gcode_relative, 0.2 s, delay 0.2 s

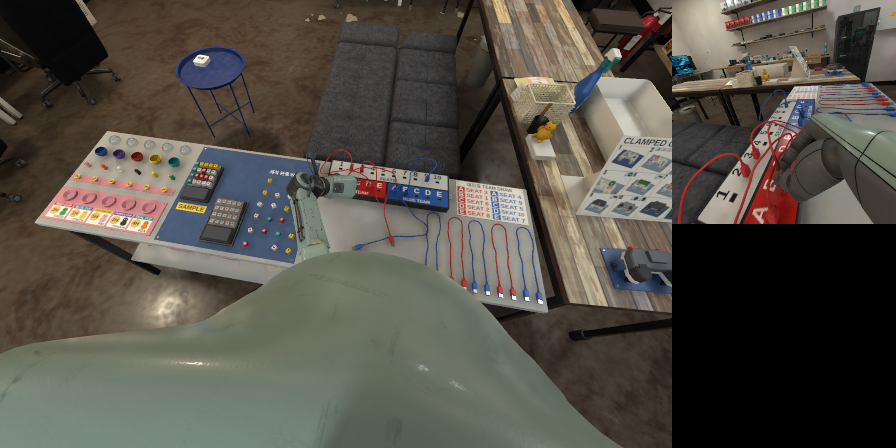R 718 116 83, 67 3 -74, 5 -100 0, 0, tips 19 47 147, 22 64 149, 8 52 81, -13 49 72. Base. Camera 92 14 921, 46 11 -88, 23 -97 0

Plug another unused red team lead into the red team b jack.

G91 G1 X-0.4 Y0.8 Z-6.0
M100 (thumb) -0.5 -6.7 2.7
M100 (index) -0.5 7.2 2.6
M100 (middle) 0.0 1.2 0.9
